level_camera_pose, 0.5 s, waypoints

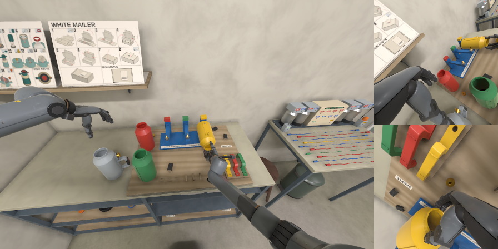R 159 682 546, -10 -1 99, -2 100 1, 60, tips 17 9 124, 27 83 125, 6 87 125, -16 80 121. L -390 389 424, 0 100 0, -35 0 -94, 87, tips 17 5 124, 28 -99 125, 6 -99 125, -17 -99 121. Base. Head -5 41. Camera 795, 0 66 75, 100 0 0
R540671386490499599498600501060t500500500i500500500m500500500r500500500 L402597356500600500465500406087t500500500i500500500m500500500r500500500 B500500500 E500500

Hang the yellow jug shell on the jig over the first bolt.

R540671386490498599498600501070t500493499i501508500m500507500r499507500 L402597356500600500465500406088i500499499r500499500
